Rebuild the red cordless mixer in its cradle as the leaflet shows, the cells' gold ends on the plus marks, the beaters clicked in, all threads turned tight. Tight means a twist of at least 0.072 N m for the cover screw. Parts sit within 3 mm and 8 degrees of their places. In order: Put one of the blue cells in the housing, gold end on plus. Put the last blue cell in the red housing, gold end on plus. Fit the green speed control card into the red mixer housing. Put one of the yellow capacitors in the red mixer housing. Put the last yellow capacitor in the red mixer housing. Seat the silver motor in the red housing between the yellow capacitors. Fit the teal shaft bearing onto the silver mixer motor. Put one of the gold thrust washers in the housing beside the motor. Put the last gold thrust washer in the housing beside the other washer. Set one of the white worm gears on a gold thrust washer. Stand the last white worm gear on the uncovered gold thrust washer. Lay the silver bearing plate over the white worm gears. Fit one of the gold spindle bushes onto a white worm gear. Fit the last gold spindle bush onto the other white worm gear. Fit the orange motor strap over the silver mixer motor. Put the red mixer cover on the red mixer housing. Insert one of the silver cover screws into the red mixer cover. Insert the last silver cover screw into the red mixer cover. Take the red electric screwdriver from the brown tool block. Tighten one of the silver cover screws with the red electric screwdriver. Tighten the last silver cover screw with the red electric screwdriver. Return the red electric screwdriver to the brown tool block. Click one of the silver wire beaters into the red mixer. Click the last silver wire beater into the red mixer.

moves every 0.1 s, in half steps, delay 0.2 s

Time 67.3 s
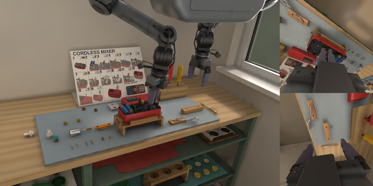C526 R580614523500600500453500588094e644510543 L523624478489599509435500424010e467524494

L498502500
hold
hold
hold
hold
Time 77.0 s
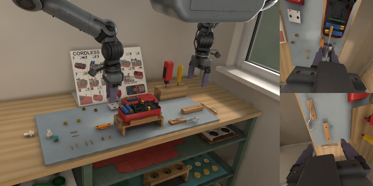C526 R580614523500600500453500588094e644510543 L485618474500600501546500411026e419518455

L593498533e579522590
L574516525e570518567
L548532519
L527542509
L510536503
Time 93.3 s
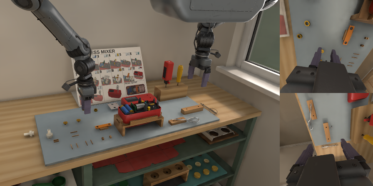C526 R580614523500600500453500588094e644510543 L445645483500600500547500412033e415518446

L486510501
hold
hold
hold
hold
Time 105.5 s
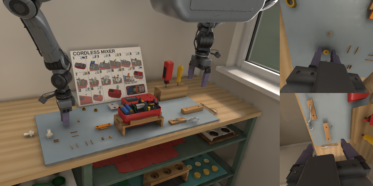C526 R580614523500600500453500588094e644510543 L427656476500600500547500412033e415521441

hold
L500498500
L500486500
L502470500
L512454501
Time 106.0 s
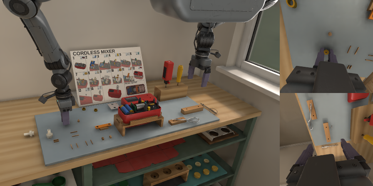C526 R580614523500600500453500588094e644510543 L427655476500600500547500412018e414520440

L528442503e483464490
L554434505
L577432510
L594438509498500500500
L603446512
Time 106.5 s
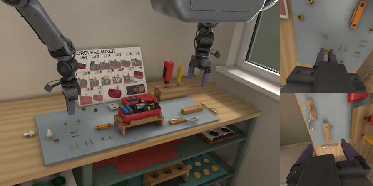C526 R580614523500600500453500588094e644510543 L438639477500600500547500412018e410512437

L607456511e513504548
L607462511
L609464513
L613468511
L613474511e548526581
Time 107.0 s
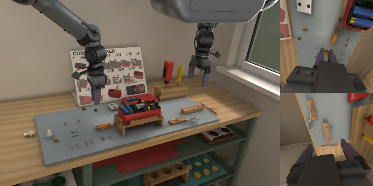C526 R580614523500600500453500588094e644510543 L467626480500600500547500412018e414513449

L611478513e560524588
L613480513
L613484511
L613490511
L611494513
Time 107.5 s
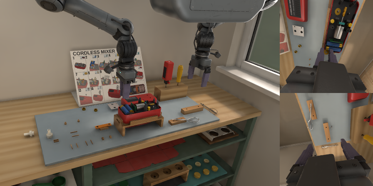C526 R580614523500600500453500588094e644510543 L499620483500600500547500412018e431521472

L601502512e594520564
L586512508e589502559
L560522506e565502537
L536528506
L518526502
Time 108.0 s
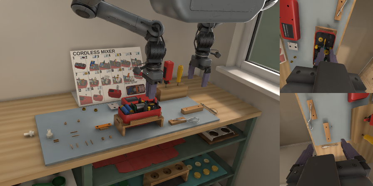C526 R580614523500600500453500588094e644510543 L524622486500600500547500412018e455526487

L506520499
L500512500
hold
L498500500
hold
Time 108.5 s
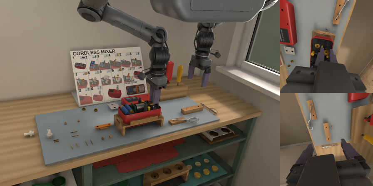C526 R580614523500600500453500588094e644510543 L526627486500600500547500412018e457529487

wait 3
L500506500
L500512500
L502516498
L502516500
L502512500
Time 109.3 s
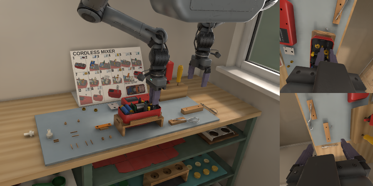C526 R580614523500600500453500588094e644510543 L526629486500600500547500412018e458530486

L500508500
hold
L498502500
hold
L500500500
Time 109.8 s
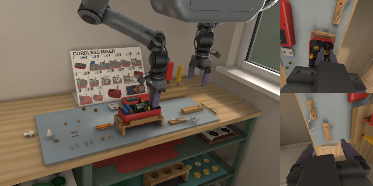C526 R580614523500600500453500588094e644510543 L526631486500600500547500412018e458531486

hold
hold
L500500500500500500510
L500500500500500500505
hold
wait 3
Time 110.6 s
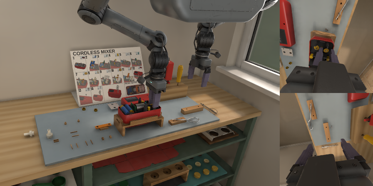C526 R580614523500600500453500588094e644510543 L526631486500600500547500412023e458531486

L500490500
L498472500500498500500
L486454497500496500503
L469442489500494500500
L442446480500490502500e443462490
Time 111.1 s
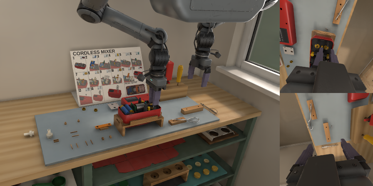C526 R580614523500600500453500588094e644510543 L525625486501600500548500412023e456528486

L416458474500486502500e418460472
L397476466500486500500e401464446
L387494461500486500500
L385506460498486500500
L387514463498486500500
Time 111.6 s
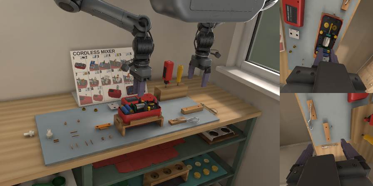C526 R580614523500600500453500588094e644510543 L501616478500600500558500419023e433519475

L389522463500486500500e419470387
L389528461500486500500e431470383
L387530463500486500500e445470382
L389532463500486500500e457470387
L391534463502486500500e471480387
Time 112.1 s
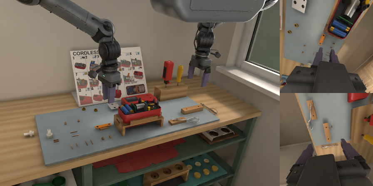C526 R580614523500600500453500588094e644510543 L470622468500600499569499427026e412511444

L391536463502488500500e482486394
L391538463500488500500
L391540465500486500500
L397542466500486500500
L405540466500488500500
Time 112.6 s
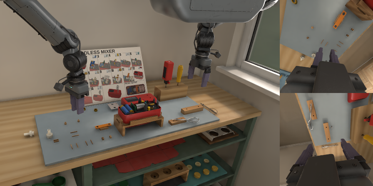C526 R580614523500600500453500588094e644510543 L440632458500600500577500437026e407506419

L418536474500488500500
L436530478500488502500
L455522486502492502500
L473516491502494500500
L486508497500496500500
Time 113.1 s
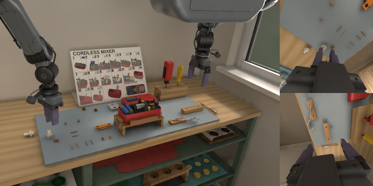C526 R580614523500600500453500588094e644510543 L419641451500600500583500445026e407507414

L494504499
hold
hold
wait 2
L502508500e499500512
L502516500
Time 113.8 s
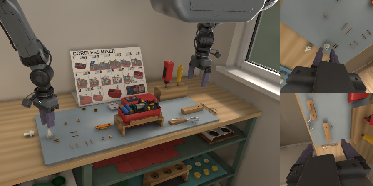C526 R580614523500600500453500588094e644510543 L417643450500600500584500446026e408508414

L500520500
L500522498
L500522498
L500522498
L500520500
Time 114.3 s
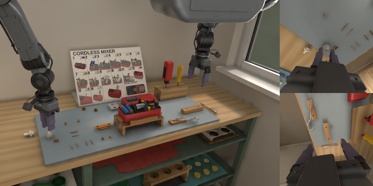C526 R580614523500600500453500588094e644510543 L418648450500600500584500446026e408511418

L500518500
L500514500e506516499
L500508500500500500474e505512492
hold
hold
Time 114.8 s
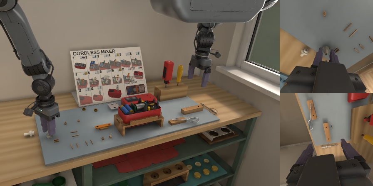C526 R580614523500600500453500588094e644510543 L418652450500600500584500446026e409514419

hold
hold
hold
L500498500
L500486500
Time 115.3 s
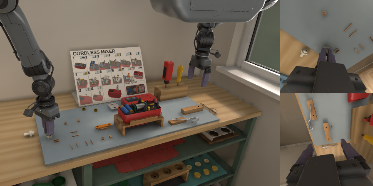C526 R580614523500600500453500588094e644510543 L418653450500600500584500446010e409515418

L502472500
L512454505500504500500
L527442513500506500500
L552436525500510500500
L577436534500512500500
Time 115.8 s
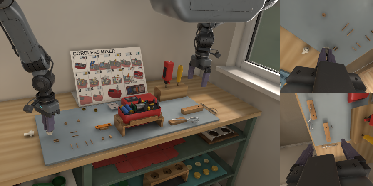C526 R580614523500600500453500588094e644510543 L420645451500600500583500445010e408509414

L591442537500512500500
L594450542498514498500e498502538
L598458542498514498500e500508558
L602462544500512500500
L604466543500512500500
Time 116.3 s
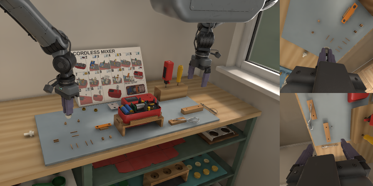C526 R580614523500600500453500588094e644510543 L442629460500600500576500435010e407507420

L602468544500514500500
L602472544500514500500e526528603
L604476545498512500500e537528614
L604478546498512500500e549530615
L606480545500514500500e561530613
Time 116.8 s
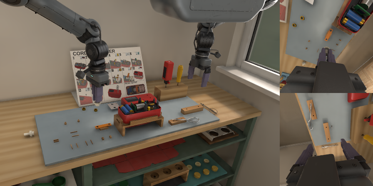C526 R580614523500600500453500588094e644510543 L470620472500600500568500427010e413514445

L606484543500514500500e572528610
L606488547500514500500e582524605
L604492546500514500500e590506605
L602496542500514500500e595496598
L591504539500514500500e587504573
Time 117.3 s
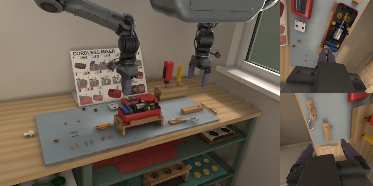C526 R580614523500600500453500588094e644510543 L500615485500600500558500418010e434520475

L579512532500512500500e579502556
L558520524500510500500e562494542
L536526518500508498500e542498524
L517526508
L504520500500502500500
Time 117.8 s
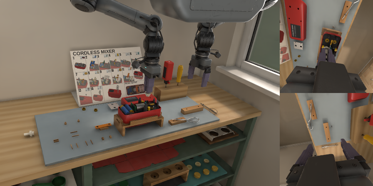C526 R580614523500600500453500588094e644510543 L521618494500600500548500412010e454520490

L500510500
hold
hold
L498500500
hold
hold
